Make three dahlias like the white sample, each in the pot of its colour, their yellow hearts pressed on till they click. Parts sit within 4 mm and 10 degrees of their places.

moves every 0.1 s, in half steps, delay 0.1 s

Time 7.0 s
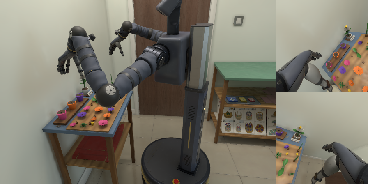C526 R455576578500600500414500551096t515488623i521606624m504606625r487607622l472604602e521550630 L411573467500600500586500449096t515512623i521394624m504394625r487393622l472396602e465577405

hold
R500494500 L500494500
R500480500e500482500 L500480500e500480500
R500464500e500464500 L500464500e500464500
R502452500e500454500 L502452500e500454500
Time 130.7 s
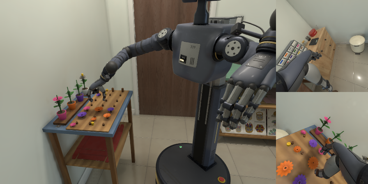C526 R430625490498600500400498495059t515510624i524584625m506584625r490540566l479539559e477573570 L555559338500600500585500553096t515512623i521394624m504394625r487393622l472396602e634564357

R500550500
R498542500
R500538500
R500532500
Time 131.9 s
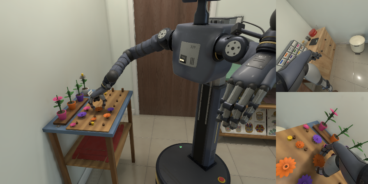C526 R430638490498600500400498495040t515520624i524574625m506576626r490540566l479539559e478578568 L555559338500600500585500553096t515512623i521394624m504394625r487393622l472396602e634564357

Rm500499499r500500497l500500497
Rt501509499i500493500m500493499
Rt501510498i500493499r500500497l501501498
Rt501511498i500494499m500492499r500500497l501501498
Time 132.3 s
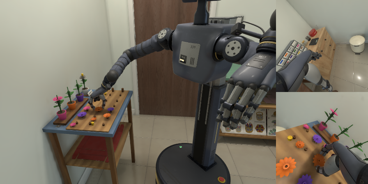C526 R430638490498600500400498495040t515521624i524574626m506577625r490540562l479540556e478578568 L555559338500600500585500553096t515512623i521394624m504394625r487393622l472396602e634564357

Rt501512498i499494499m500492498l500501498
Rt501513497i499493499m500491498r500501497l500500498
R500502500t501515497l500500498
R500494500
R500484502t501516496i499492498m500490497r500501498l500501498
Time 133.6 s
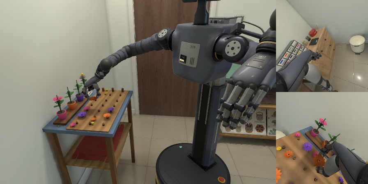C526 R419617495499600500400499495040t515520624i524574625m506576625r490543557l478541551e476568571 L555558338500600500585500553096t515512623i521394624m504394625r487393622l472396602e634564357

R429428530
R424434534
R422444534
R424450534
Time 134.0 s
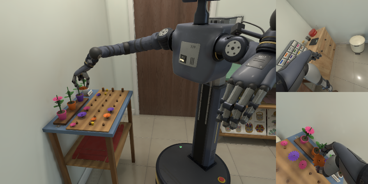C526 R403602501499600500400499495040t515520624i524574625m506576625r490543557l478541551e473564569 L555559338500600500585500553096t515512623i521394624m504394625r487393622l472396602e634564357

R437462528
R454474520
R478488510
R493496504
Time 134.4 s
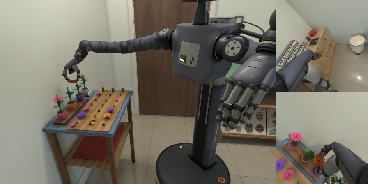C526 R391595507499600500400499495040t515520624i524574625m506576625r490543556l478541551e471562566 L554559338500600500585500553096t515512623i521394624m504394625r487393622l472396602e634564357

hold
hold
hold
hold
hold
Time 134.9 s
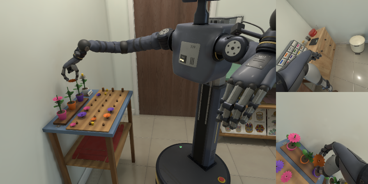C526 R391595507499600500400499495040t515520624i524574625m506576625r490543556l478541551e471562566 L555559338500600500585500553096t515512623i521394624m504394625r487393622l472396602e634564357

R496500493
R488502485500500498500
R479504472497498497500
R475506465
R477508467498500499500
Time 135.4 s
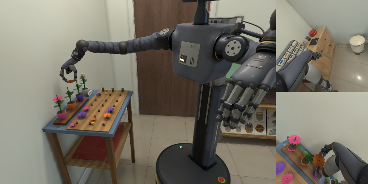C526 R388595503500600499400500494040t515520624i524574625m506576625r490543556l478541551e468563560 L555558338500600500585500553096t515512623i521394624m504394625r487393622l472396602e634564357

R481510476
R489510488500500500500
R497514497
R500516500
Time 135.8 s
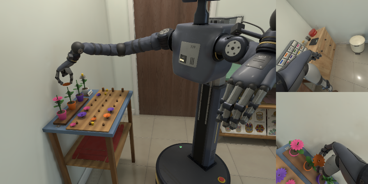C526 R384597498501600498400501494040t515520624i524574625m506576625r490543556l478541551e466564555 L555559338500600500585500553096t515512623i521394624m504394625r487393622l472396602e634564357

R500516500
R500520500
R500526502e501500506
R500530502e504502507
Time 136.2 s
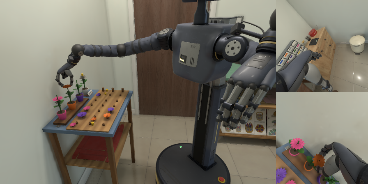C526 R384602498501600498400501494040t515520624i524574625m506576625r490543556l478541551e467565556 L555559338500600500585500553096t515512623i521394624m504394625r487393622l472396602e634564357

R499528502
R500518502
R500506500
hold
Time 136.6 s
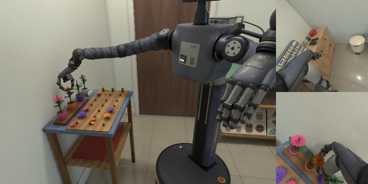C526 R384607499501600498400501494040t515520624i524574625m506576625r490543557l478541551e467566556 L555559338500600500585500553096t515512623i521394624m504394625r487393622l472396602e634564357

hold
Rt501516497m500491498r499501499
Rt501511498i499496499m500494498r500500501l501500501
Rt500502500i500501500m500499500r500497504l501499503
Rt500495500i500505500m500503500r500498508l501498507
Rt500494500i500506500r500499507
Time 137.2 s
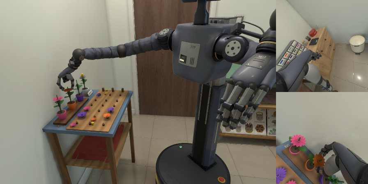C526 R384607499501600498400501494041t515520624i524575625m506577625r490540561l479540555e467567556 L555559338500600500585500553096t515512623i521394624m504394625r487393622l472396602e634564357

Rm500503500r500500504
Rm500501500r500500502l500500502
Rr500500502
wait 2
R500472500
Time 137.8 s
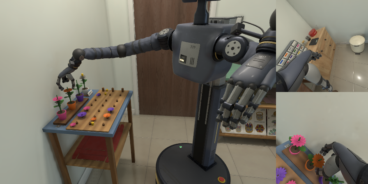C526 R384607499501600498400501494050t515514624i524580625m506579625r490541566l479539559e467567556 L555559338500600500585500553096t515512623i521394624m504394625r487393622l472396602e634564357

R503446497t500496500i500504500m500504500
R523440478
R548456455
R568480433
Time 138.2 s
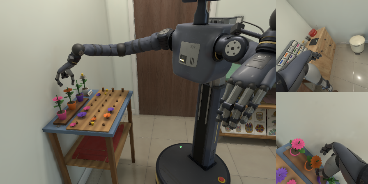C526 R387597495501600498400500494057t515511624i524583625m506583625r490541566l479539559e466564556 L555559338500600500585500553096t515512623i521394624m504394625r487393622l472396602e634564357

R577506422502500501500m500501500
R569548431
R555582447
R537604466500500500500e510540491
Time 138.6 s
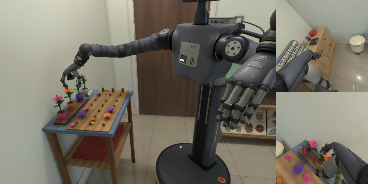C526 R402602481499600499400499494058t515510624i524583625m506584625r490541566l479539559e467570552 L555559338500600500585500553096t515512623i521394624m504394625r487393622l472396602e634564357

R522608480502500501500e511536493
R513588486e509528494
R510562489
R505530497
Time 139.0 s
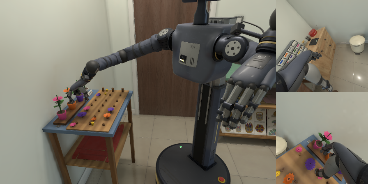C526 R407622476499600500400499494059t515510624i524583625m506584625r490541566l479539559e468576550 L554559338500600500585500553096t515512623i521394624m504394625r487393622l472396602e634564357

R504510499
hold
R500500500
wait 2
R500522500
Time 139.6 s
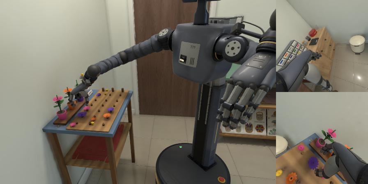C526 R407625476499600500400499494059t515510624i524583625m506584625r490541566l479539559e469577550 L555559338500600500585500553096t515512623i521394624m504394625r487393622l472396602e634564357

R499544502
R499550502
R498542500
R500538500
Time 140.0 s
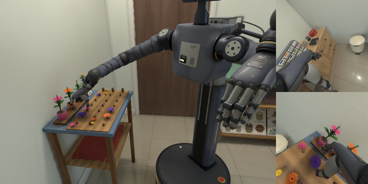C526 R407633476499600500400499494059t515510624i524583625m506584625r490541566l479539559e470580549 L555559338500600500585500553096t515512623i521394624m504394625r487393622l472396602e634564357

R500532500
R500518500
hold
hold
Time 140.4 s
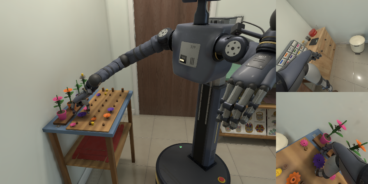C526 R407638476499600500400499494059t515510624i524583625m506584625r490541566l479539559e471582549 L555559338500600500585500553096t515512623i521394624m504394625r487393622l472396602e634564357

Rt500505500i500495500m500496500
Rt500513500i500488500m500488500
Ri500488500m500488500
Rt500501500i499500500m500500499
R500504502500500500500t501503499i500502500m500500499r500500498l500500499
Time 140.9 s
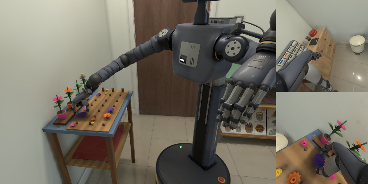C526 R407638476498600500400498494040t515520624i524574625m506576626r490541566l479539559e471582549 L555559338500600500585500553096t515512623i521394624m504394625r487393622l472396602e634564357

Rt501503499i500501500r500500497l500500497
Rt501509498i500494499m500494499r500500497
Rt501510499i500493499m500493499r500500497l501500498
Rt501511498r500500497l501501498
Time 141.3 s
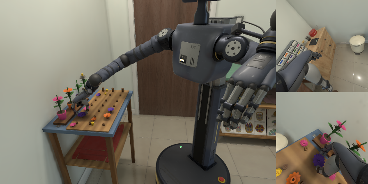C526 R407638476498600500400498494040t515520624i524575625m506577625r490541563l479539557e471582549 L555559338500600500585500553096t515512623i521394624m504394625r487393622l472396602e634564357

Rt501513498i499493499m500492498r500500497l501501498
Rt501514497r500500497l500500498
R502502500t501515497i499493499m499491498r500500497l500500498
R502494500t501516497i499492499l500500498
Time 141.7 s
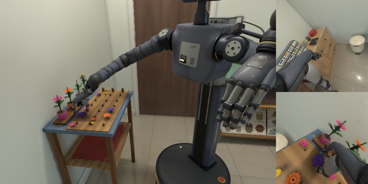C526 R407638476498600500400498494040t515520624i524574625m506576625r490540560l479540554e471582549 L555559338500600500585500553096t515512623i521394624m504394625r487393622l472396602e634564357

R500484500
R500468502r500501498l500501499
R503456503
R506448509
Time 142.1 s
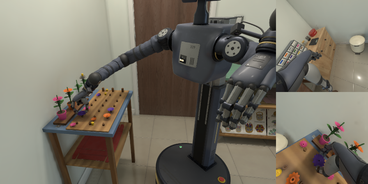C526 R407633476498600500400498494040t515520624i524574625m506576625r490541557l479541552e470580550 L555559338500600500585500553096t515512623i521394624m504394625r487393622l472396602e634564357

R508442516r499501499l500501499
R513432526e498466533
R515422533e500460539
R508418547e504458547
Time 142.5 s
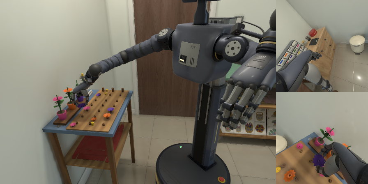C526 R410620480498600500400498494040t515520624i524573625m506576625r490542556l478542551e470573557 L554559338500600500585500553096t515512623i521394624m504394625r487393622l472396602e634564357

R496422559
R477434572
R463450580
R453460584
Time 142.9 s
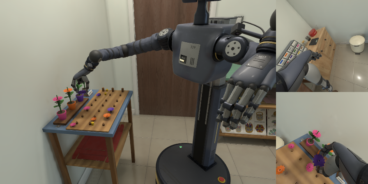C526 R407605494498600500400498494040t515520624i524573625m506576625r490542556l478542551e472565567 L555559338500600500585500553096t515512623i521394624m504394625r487393622l472396602e634564357

R450464585
R450466585
R449466583
R450468581
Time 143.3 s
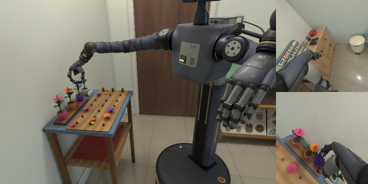C526 R396597512499600500400499494040t515520624i524573625m506576625r490542556l478542551e475560574 L555559338500600500585500553096t515512623i521394624m504394625r487393622l472396602e634564357

R454470578
R463476563e507482513
R474482544
R487490522
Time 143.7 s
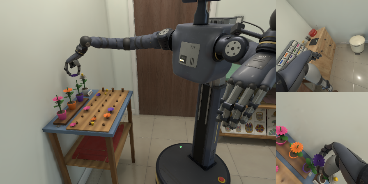C526 R387591527499600500400499494040t515520624i524573625m506576625r490542556l478542551e476557576 L555558338500600500585500553096t515512623i521394624m504394625r487393622l472396602e634564357

hold
hold
R500500500
hold
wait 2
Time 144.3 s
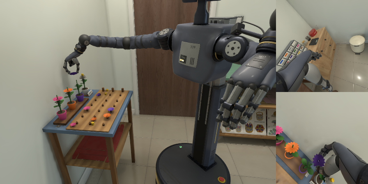C526 R386590529499600500400499494040t515520624i524573625m506576625r490542556l478542551e476557576 L555559338500600500585500553096t515512623i521394624m504394625r487393622l472396602e634564357

R505508497498500500500
R509518496498498500500
R513528495498498500500
R515530492498496499500
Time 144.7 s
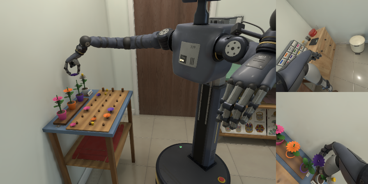C526 R388594528498600499400498493040t515520624i524573625m506576625r490542556l478542551e478557578 L555559338500600500585500553096t515512623i521394624m504394625r487393622l472396602e634564357

R511526493498498499500
R503520497
R500518500
R500516500
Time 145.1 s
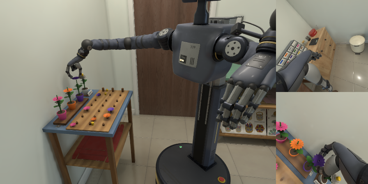C526 R389599527499600498400499493040t515520624i524573625m506576625r490542556l478542551e479558578 L555559338500600500585500553096t515512623i521394624m504394625r487393622l472396602e634564357

R500520500
R500526500
R500530502
R500530500
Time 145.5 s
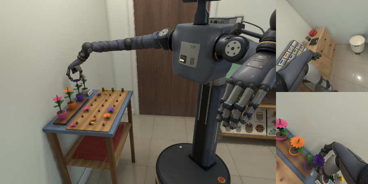C526 R389604527499600498400499493040t515520624i524573625m506576625r490542556l478542551e479559578 L555559338500600500585500553096t515512623i521394624m504394625r487393622l472396602e634564357

R500520502
R500508500
hold
hold
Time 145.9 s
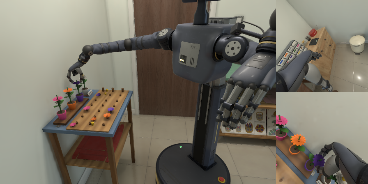C526 R389607527499600498400499493040t515520624i524573625m506576625r490542556l478542551e479560578 L555559338500600500585500553096t515512623i521394624m504394625r487393622l472396602e634564357

Rr500501500
Rt501511498i499496499m501494498r500500501l500499501
Rt500502500i499501500m501499500r500499506l501499502
Rt500496500i500505500m501502500l501498507
Rt500494500i500505500m500503500
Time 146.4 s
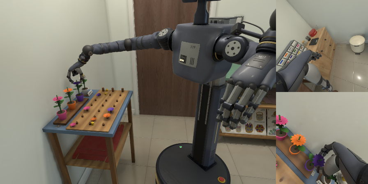C526 R389607527499600498400499493041t515520624i523575625m506576625r490541561l479540554e479560578 L555559338500600500585500553096t515512623i521394624m504394625r487393622l472396602e634564357

Rr500498504l500499504
Rt500497500l500499502
Rr500500502
Rr500501502
Rl500500501
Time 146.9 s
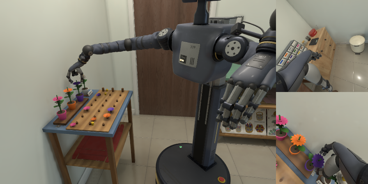C526 R389607527499600498400499493050t515514624i524579625m506579625r490540566l478539559e479560578 L555559338500600500585500553096t515512623i521394624m504394625r487393622l472396602e634564357

Rt500501500
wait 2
R500476500
R501454498
R512450481
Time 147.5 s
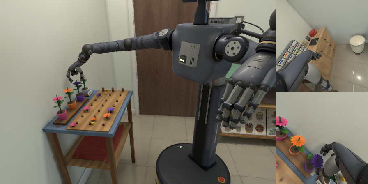C526 R389602527499600498400498493049t515515624i524579625m506579625r490540566l478539560e479559578 L554559338500600500585500553096t515512623i521394624m504394625r487393622l472396602e634564357

R524466463
R531502451
R530538449502498500500
R522550464
